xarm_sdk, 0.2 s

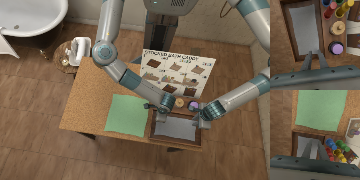R 613 50 894, 0 0 -100, -100 0 0, 25. L 614 268 894, 0 0 -100, -100 -1 0, 25. Base. Camera 868 -63 1858, -38 -4 -92, -15 99 2
right.set_servo_cartesian([612.9, 49.9, 894.4, 179.9, -0.1, -90.0])
right.set_gripper_position(169)
left.set_servo_cartesian([613.6, 267.7, 893.7, 180.0, 0.2, -89.6])
left.set_gripper_position(169)
base.move(0.0, 0.0, 0.0)

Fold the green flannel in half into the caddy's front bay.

right.set_servo_cartesian([614.2, -10.6, 898.9, 179.8, -0.1, -90.5])
right.set_gripper_position(222)
left.set_servo_cartesian([617.0, 207.8, 898.7, 180.0, 0.1, -90.0])
left.set_gripper_position(200)
base.move(0.0, 0.1, 0.0)
